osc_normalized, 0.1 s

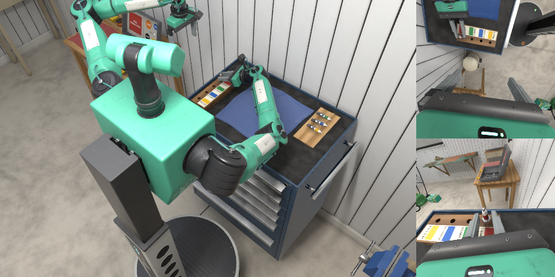R 629 256 1026, -18 90 -41, 98 19 0, 28. L 488 336 1284, -1 0 -100, -100 1 1, 110. Base. Camera -299 -613 2175, 41 46 -79, 68 -73 -7

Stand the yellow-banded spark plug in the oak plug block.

[0.005, -0.021, 0.012, 0.000, 0.000, 0.000, 0.49, 0.000, 0.000, 0.000, 0.000, 0.000, 0.000, -1.00, 0.000, 0.000, 0.000]
